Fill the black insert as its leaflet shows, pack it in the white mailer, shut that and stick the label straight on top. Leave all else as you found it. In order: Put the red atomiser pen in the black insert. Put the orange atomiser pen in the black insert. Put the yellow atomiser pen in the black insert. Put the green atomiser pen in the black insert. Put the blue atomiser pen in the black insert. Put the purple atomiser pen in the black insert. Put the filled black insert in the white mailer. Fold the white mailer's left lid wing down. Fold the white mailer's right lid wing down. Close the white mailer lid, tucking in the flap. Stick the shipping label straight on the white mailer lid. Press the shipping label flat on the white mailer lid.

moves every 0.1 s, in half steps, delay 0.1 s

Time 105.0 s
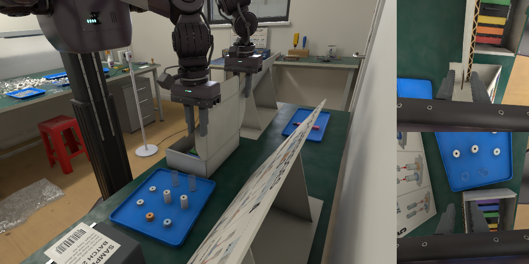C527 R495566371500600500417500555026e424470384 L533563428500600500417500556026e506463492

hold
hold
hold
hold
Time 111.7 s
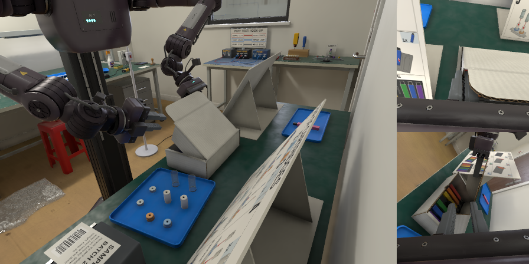C527 R470566395557525578553416488024e365499360 L507577437562566459446499416002e512483512

R510478520565496502500
R515488527533498500500
R522492533513500498500
R522498535
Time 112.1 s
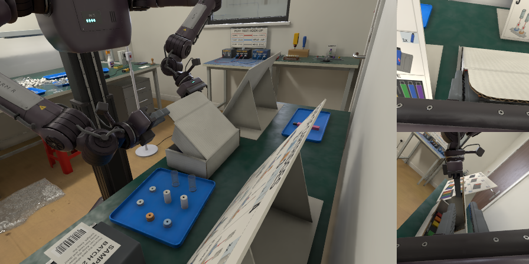C527 R473562400556500583554424464024e369510364 L507577437562566459446499416002e512483512

R513500527
R504498511500500500500
R500498502
hold
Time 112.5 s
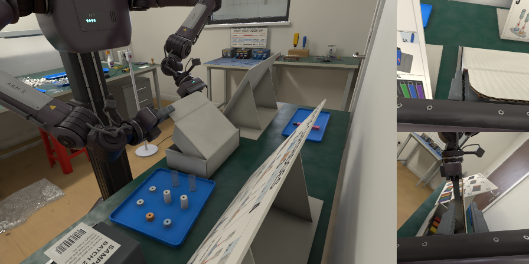C527 R475562403556500583554424463024e370511365 L507577437562566459446499416002e512483512

hold
hold
R500500502
R502498502
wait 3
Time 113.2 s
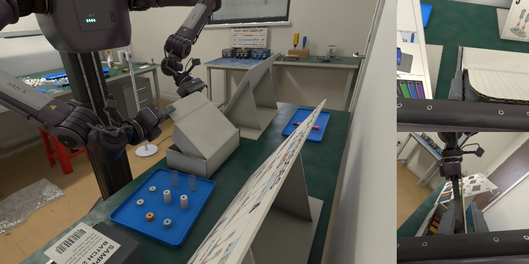C527 R476562403556500583554424463024e370511365 L507577437562566459446499416002e512483512

R500498502500500500476 L498498500498500500540
L498498500498500500540
L498498500498500498540
L498498502498500498540
R498500502 L498498502500500500536
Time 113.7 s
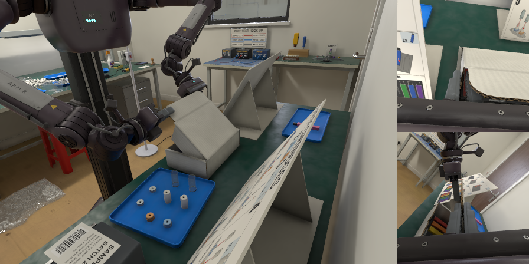C527 R476562403556500583554424463002e370511365 L507577437563566458446498416023e512483511

hold
hold
hold
L495494505
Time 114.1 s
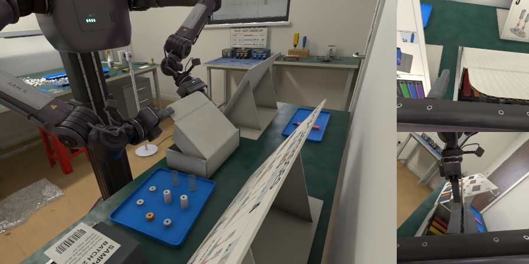C527 R476562403556500583554424464002e370511365 L507577437563566458446498416045e512483512

R496500501 L485480515
R496500501500498500500 L483478534
L501492559
R496500501497500495500 L517498570497496504500
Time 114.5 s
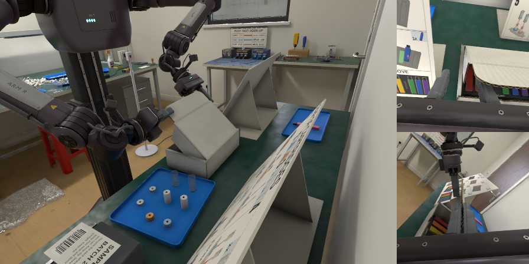C527 R476562403555500584554424464002e371511365 L505575445562566458446498416045e513479516

R493506503491500484500 L518490556491482515500
R491510504482500474500 L506482534485470524500
R491512504479500470500 L496476509484464530500e495552558
R491512504478500467500 L493470493484462532500e497544514
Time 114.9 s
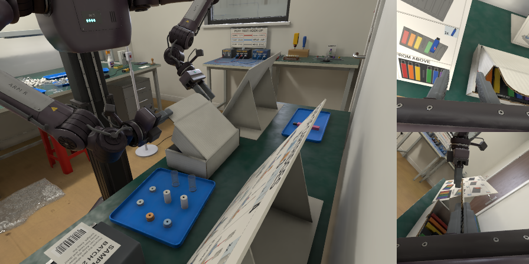C527 R474565404555500584541413473002e371511365 L507571452559572463464482408045e512479529

R491514504476500463500 L491468482484460532500
R491520502469500449500 L484468475482456533500e505506462
R493526505461500440500 L478468467478452539500e504490458
R495528503457500437500 L473476458476450540500e503490460
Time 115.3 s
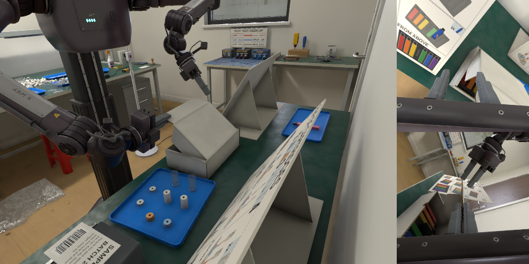C527 R473569405555500584506400496002e373512365 L504564447548582470503464407045e513481524

R498526502461500440500 L470488456476448540500
R500522500465500447500 L465498451475444546500
R502518500470502456500 L461506448473442548500
R502518498471502458500 L461508448473442548500
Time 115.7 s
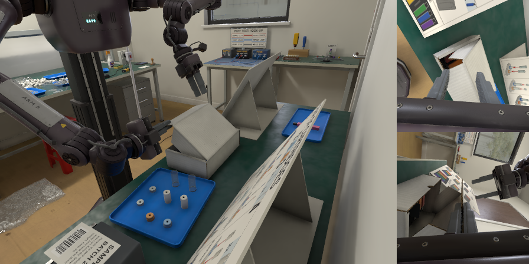C527 R473575405555500584466408522002e376514367 L497564436531590470554457427045e513483518

R504518499472500456500 L463512446475448544500
R507520497467500449500 L466518443485470526500
R509518496463502446500 L470526441
R507512497473502460500 L482530454
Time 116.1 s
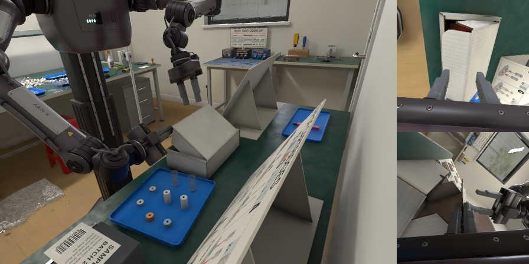C527 R475579404555500584436435542002e381518370 L490568423520592466578464448045e512489510

R502506498484500477500 L493530470
R500502500 L501532484
R500500502498500498500 L504528491
L503516496
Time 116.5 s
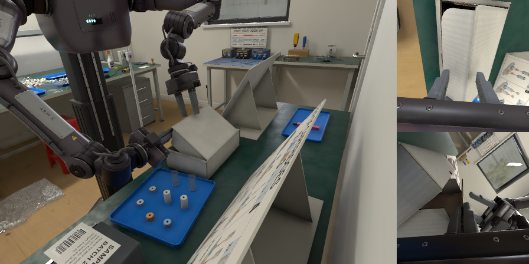C527 R475580403555500584430445546002e382519371 L490575418520592466578464448045e510493505

hold
hold
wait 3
L501498504
hold
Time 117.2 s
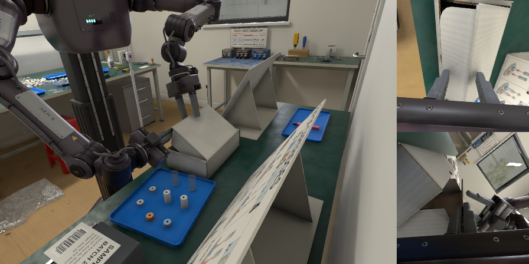C527 R475580403555500584430445546002e382519371 L490576417520592466578464448045e510493505

hold
R498498502498500500514
hold
hold
hold
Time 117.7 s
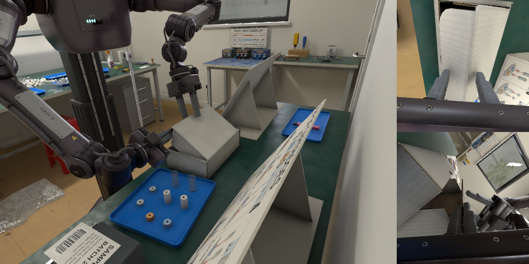C527 R475580403555500584430445546010e382519371 L490576418520592466578464448045e510493506

hold
R500500502
hold
R498498502505500507500
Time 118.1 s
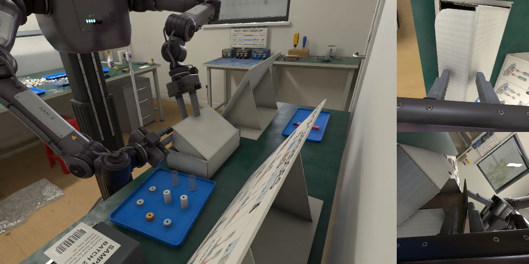C527 R475580403555500584430446546016e382519371 L490576418520592466578464448045e510493506

R492496499513500519500
R484494489514500521500
R478494477508500512500
R475496469503500505500
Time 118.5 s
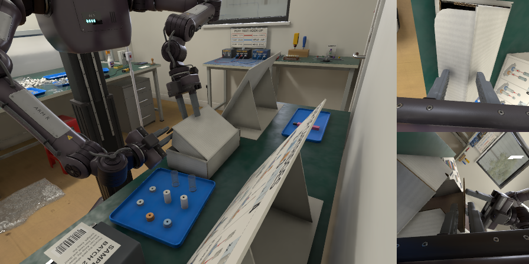C527 R472579400555500584437434541016e379518369 L490575418520592466578464448045e510493505

R477498469
R484498479
hold
hold
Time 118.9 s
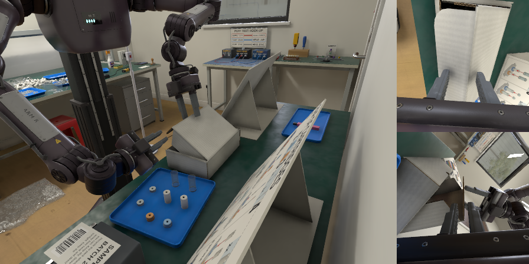C527 R469579395555500584438433541016e377518369 L490575418520592466578464448045e510493506

hold
hold
R511506496480496488540
R522514490460492476540
R533518486449490468540
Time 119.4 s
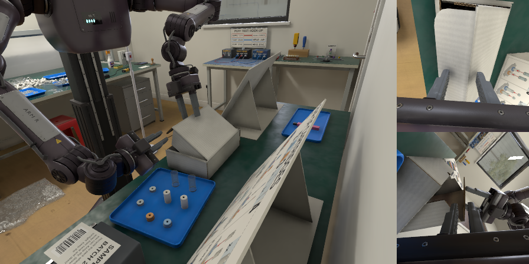C527 R470580394553505584433442546016e382516369 L490575418520592466578464448045e510493505

R537522485442490463540
R538522483440490462533
R532520484443490467500
R522518490462492476500
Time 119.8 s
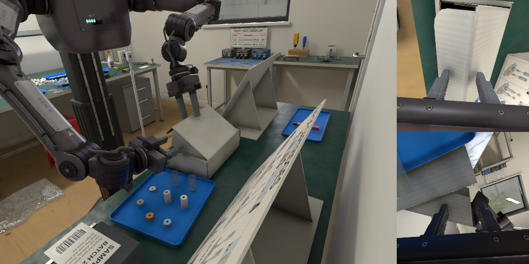C527 R479586390551527582418486556060e393508368 L490576418520592466578464448045e510493505

R513518496482496488500
R504524503493500497500
R502520502
R499512504
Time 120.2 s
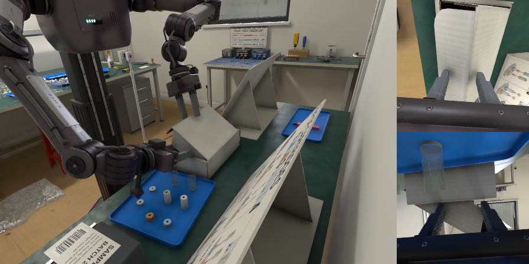C527 R481590389552534579416501555060e395511370 L490575418520592466578464448045e510493505

hold
hold
hold
L505512497498500498500
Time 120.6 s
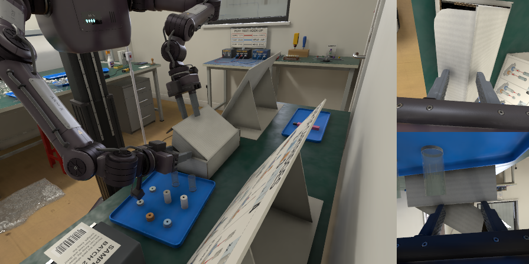C527 R481590389552533579416501555060e395512371 L490575418520592466578464448045e510493505

L509522494496498497500
L512524490
L512522488500500502500
L510522490
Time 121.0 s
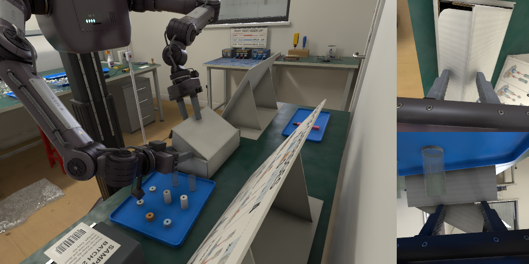C527 R481590389552533579416501555060e395512371 L491580417520592466578463449045e510496505

L508522491
L503522494493500493500
L498520498489500484500
L494518501486500479500
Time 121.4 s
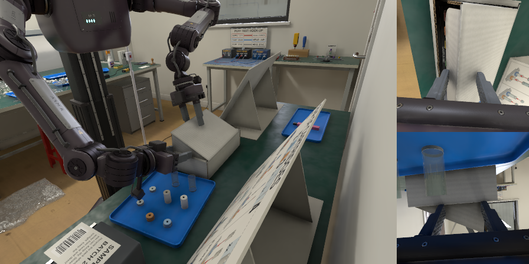C527 R482590389552533579416501555060e395512371 L492584416523590464577460449046e509498505

L491514502484500479500
L493506503488500486500
L498502502
hold
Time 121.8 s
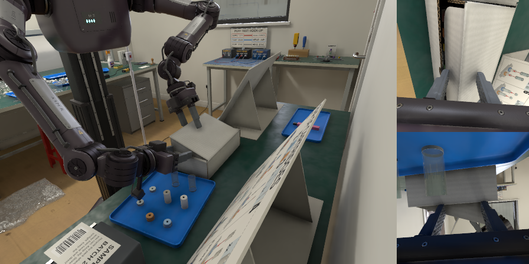C527 R482590389552533579416501555060e395512371 L491587417534584457571447453045e509500507

hold
L491500506510498514515
L481498513517498528500
L479502514516500525500
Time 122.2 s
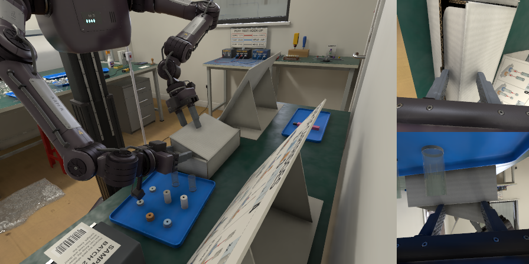C527 R482590389552533579416501555060e395512371 L490586417528588461575455451045e508500506

L481508515511500516500
L481516515
L479526516
L481528513e496508497
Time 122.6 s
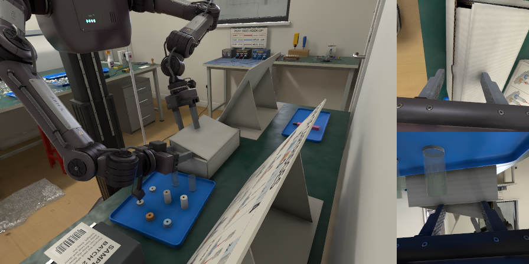C527 R482590389552533579416501555060e395512371 L486589420519592467579465449061e508502506

L488526508
L493522505
L495516503
L498508502
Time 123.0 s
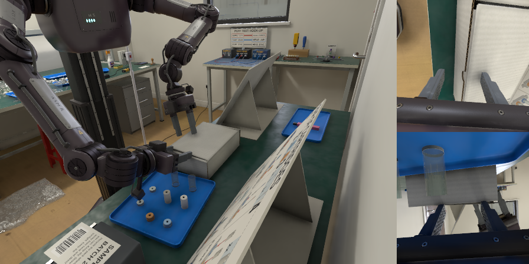C527 R482590389552533579416501555060e395512371 L484594421519592467579465449061e507503506

hold
L500502502
hold
hold
R489490494498500502466 L500490502500500502467
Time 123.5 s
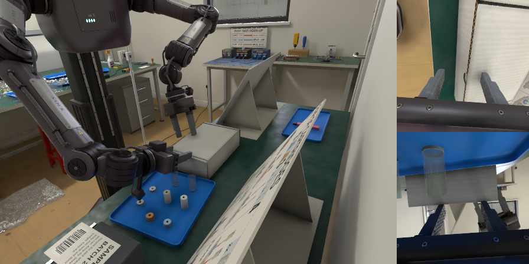C527 R482590389552533579416501555060e395512371 L484595421519592467579465449061e507504506

R481472480500500502500 L500480502
R476458463505508507500 L500468500500500500500
R462462454512520514500 L498462502
R443478436523538527500 L504462499
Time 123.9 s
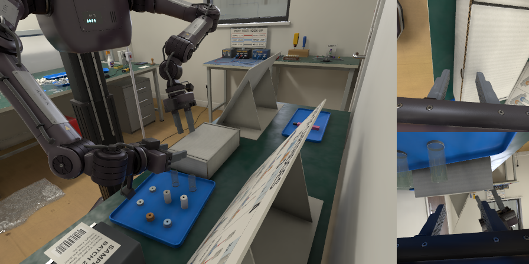C527 R476584381556533576421493561060e389504365 L484589421518593467579466449029e508501507

R426498419535556539500 L511464494502500500500
R415504409545564543500 L524472490504500503500
R414506406551568540500 L536480482505498505500
R414508404556568535500 L549484479505498507500
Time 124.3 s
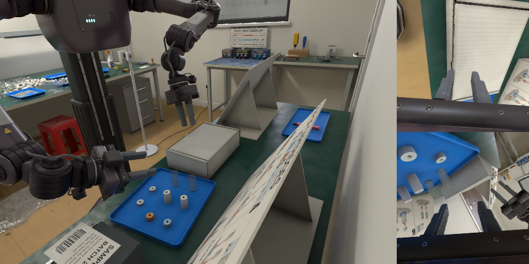C527 R459584361577532555464450579034e365500360 L489583418517594469580469448028e509498505

R413506402560568530500 L555484476505500507500e502478480
R413506402563566524500 L560484475507500507500
R412504404566564517500 L558484472507500507500
R411506402568564509500 L553484475507500505500
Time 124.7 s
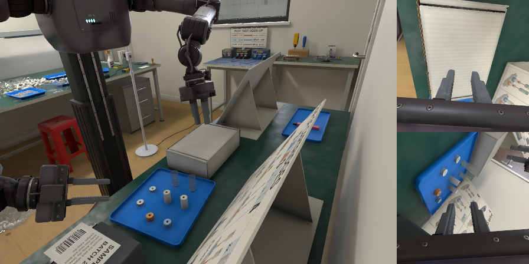C527 R439586339592528526512414550026e346504365 L502579412511596474581476447028e509494501

R412504404569564503500 L549484479505500505500
R424506416568558497500 L540488481503500505500
R448506431558550495500 L535490486503500505500
R490508455535532496500 L529492489504500503500
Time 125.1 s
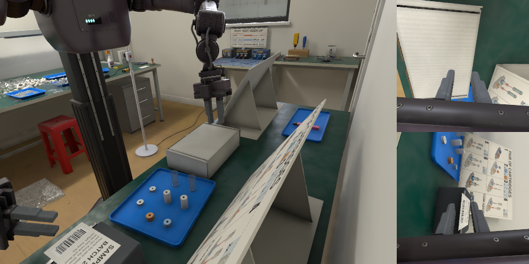C527 R422588319597522496522403494026e338511371 L511577407507597478582482446028e508492495

R523508478 L520494494
R524506492 L510496500500498500500
R510500500500500500500
L497498504500500500500
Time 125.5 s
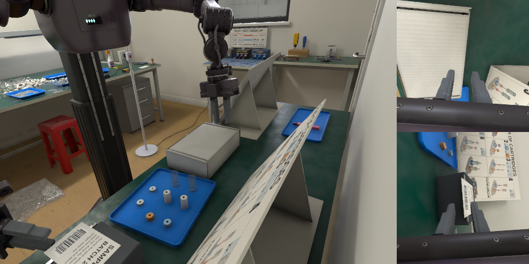C527 R426589315597522492521403488026e341514372 L515576406507597479583482447028e507491493

R499498506
hold
hold
hold
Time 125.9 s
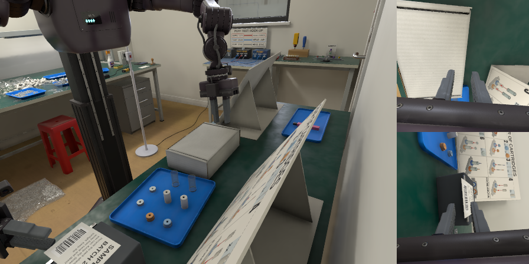C527 R426589316597522492521403488026e341514372 L514576406507597479583483446028e507491493

R501496504 L502500502
R501496504 L501500504
L499500504
hold
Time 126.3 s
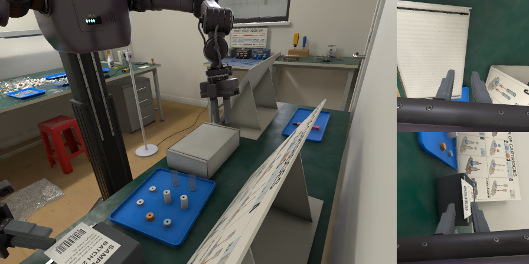C527 R426589316597522492521403488026e341514372 L514576406507597479583483446028e507491493

hold
R507498516500504500500
R514496525500508500500
R508496520
Re509502496
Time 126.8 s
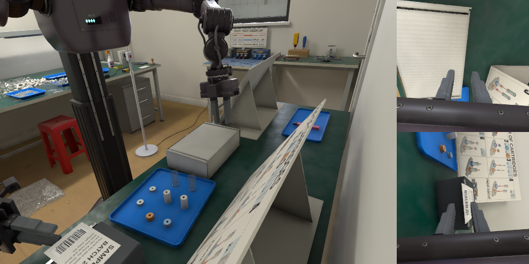C527 R428589319597522489520403487026e339512371 L514576406507597479583483446028e507491493

hold
hold
R507498493500496500500
R517496485498494500500
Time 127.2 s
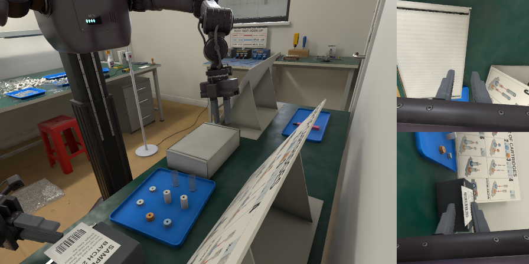C527 R428589319597522490520403487026e340513371 L514576406507597479583483446028e507491493

R527496487498496500500
R529496495
R518496501
hold
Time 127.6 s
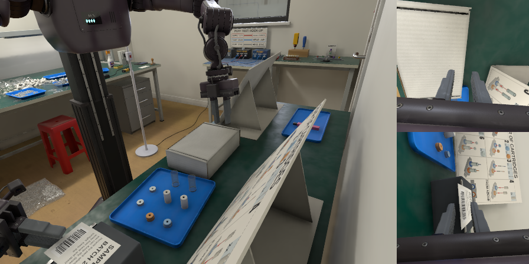C527 R434589316597521492520403488026e344515370 L515576406507597479583483446028e507491493

hold
hold
hold
hold
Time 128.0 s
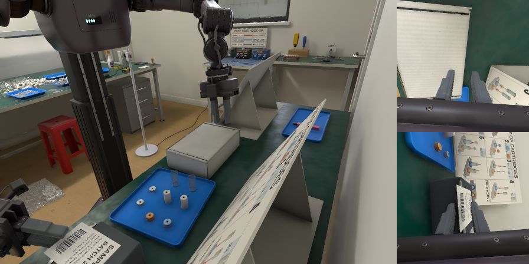C527 R434589316597522492521403488026e344515370 L514576406507597479583483446028e507491493

R502498502500500500474
hold
R499496504
hold
hold
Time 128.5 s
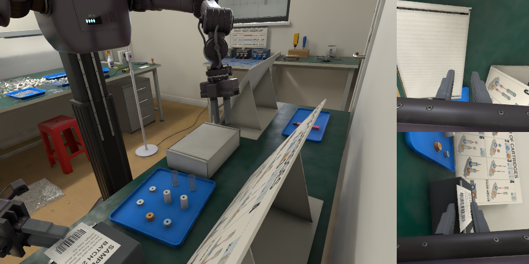C527 R434589316597522492520403488012e344515370 L514576406507597479583483446028e507491493

hold
R499492504
R499470504
R504444511
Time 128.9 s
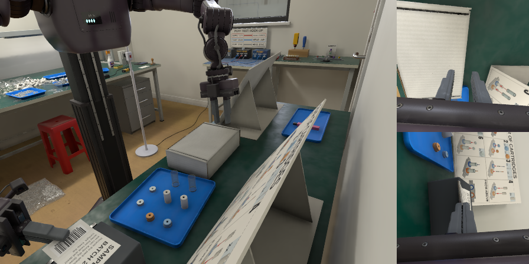C527 R434587316597521492520403488000e342512369 L515576406507598479583483446028e507491493

R511432527
R525442550
R543470575500500500500
R555488588
